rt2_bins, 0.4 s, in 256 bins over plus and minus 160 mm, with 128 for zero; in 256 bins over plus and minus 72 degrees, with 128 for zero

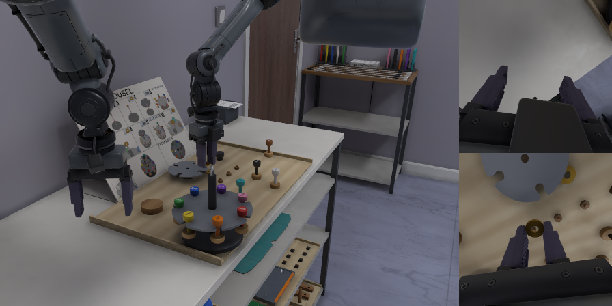R 411 -269 907, 1 0 -100, -46 -89 -1, 26. L 427 208 1001, 0 0 -100, -92 -40 0, 82. Base. Camera -46 821 1420, 31 -87 -38, -94 -34 0

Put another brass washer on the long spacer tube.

0 107 168 186 128 128 128 255 128 128 128 128 128 128 33 128 128 128
